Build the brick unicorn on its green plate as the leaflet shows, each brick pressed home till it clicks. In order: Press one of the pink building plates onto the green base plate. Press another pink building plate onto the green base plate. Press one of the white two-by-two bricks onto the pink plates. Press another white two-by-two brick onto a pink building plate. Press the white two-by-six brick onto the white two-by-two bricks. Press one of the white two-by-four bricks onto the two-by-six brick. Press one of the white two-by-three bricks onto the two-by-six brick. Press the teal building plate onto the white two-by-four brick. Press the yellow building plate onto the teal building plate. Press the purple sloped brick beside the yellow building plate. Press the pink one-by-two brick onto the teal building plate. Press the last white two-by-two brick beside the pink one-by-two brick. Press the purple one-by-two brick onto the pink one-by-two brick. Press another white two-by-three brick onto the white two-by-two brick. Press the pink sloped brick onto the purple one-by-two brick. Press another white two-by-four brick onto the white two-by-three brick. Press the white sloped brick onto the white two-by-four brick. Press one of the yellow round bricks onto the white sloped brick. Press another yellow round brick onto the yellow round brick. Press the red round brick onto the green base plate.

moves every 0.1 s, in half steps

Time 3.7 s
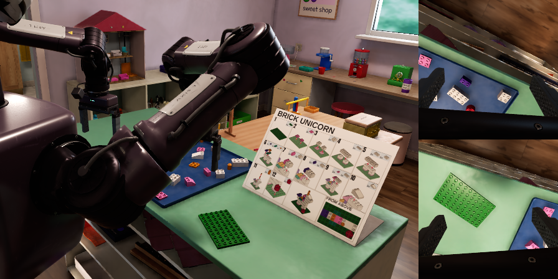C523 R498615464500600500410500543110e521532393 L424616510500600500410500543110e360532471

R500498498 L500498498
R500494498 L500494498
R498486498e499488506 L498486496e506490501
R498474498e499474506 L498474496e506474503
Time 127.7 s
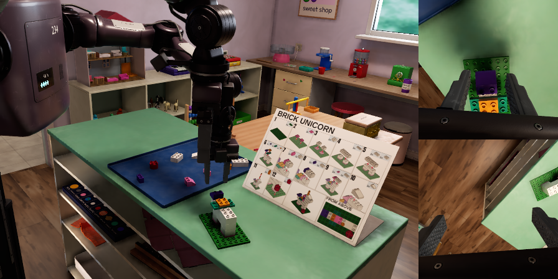C523 R504576404500600500504500600110e449493355 L514640489500600504599500515044e469543539

L485506572506536501500
L485510570506536499500e484486530
L487510570508538499500e478486533
L487512570508538499500e476494533
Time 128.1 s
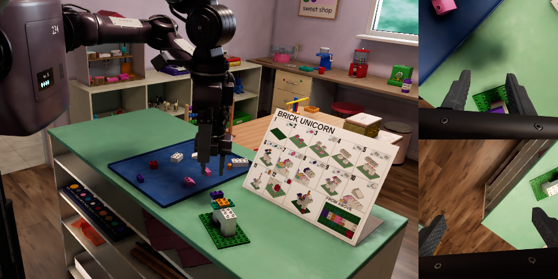C523 R504576405500600500504500600110e449493355 L511642505501600509599500486044e464541547

L486514568506536499500e474496533
L488514568506536497500e476494531
L488514568506538497500
L489514570508538497500
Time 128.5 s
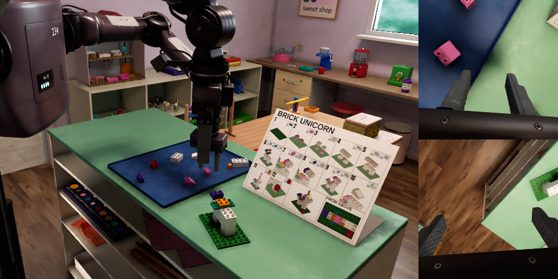C523 R504576405500600500504500600110e449494355 L509645519505599512593500462044e457539556

L488514568508536497500
L488518566505536495500
L490520564505538495500
L492520564505538495500
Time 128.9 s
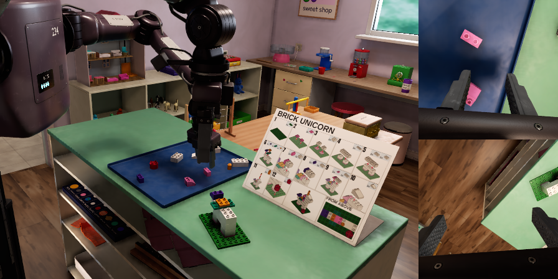C523 R504576405500600500504500600110e449494355 L507650536512598514576500435044e449539563

L493522555503538496500
L495522543503536494500
L498520531505536493500
L502518518505538493500e483514508
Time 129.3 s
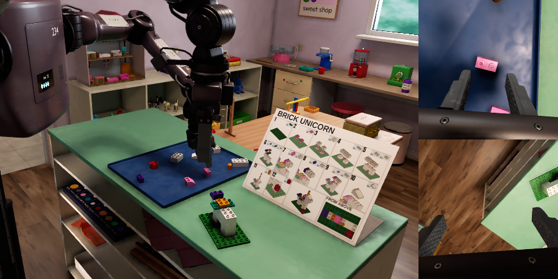C523 R504576405500600500504500600110e449494355 L506655546520597513555500416044e442540568

L501512508503530496500e485514508
L498504502
hold
hold
hold
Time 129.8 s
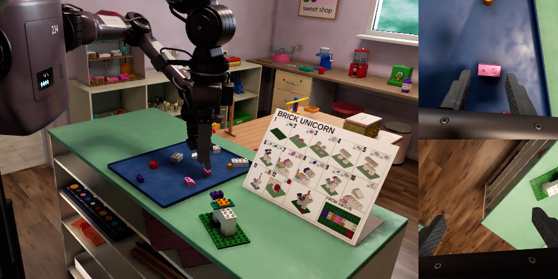C523 R504576405500600500504500600110e449493355 L506657547523597511543500410044e439542569

hold
hold
L498498496
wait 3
L500512500
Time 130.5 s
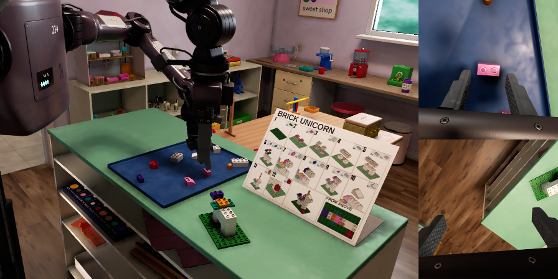C523 R504576405500600500504500600110e449493355 L506657547523597511544500410044e440542569

L504526501
L506528503
L506522501
L500512500
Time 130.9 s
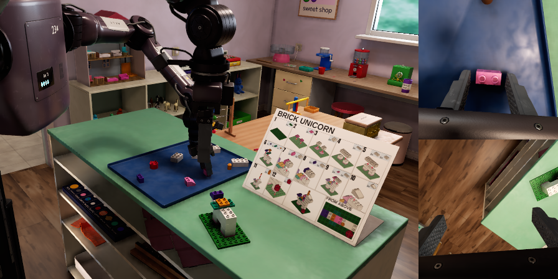C523 R504576405500600500504500600110e449493355 L508663548523597511543500410044e443544567

L498502498
hold
hold
L498498498500500500460
L500498498500500500460
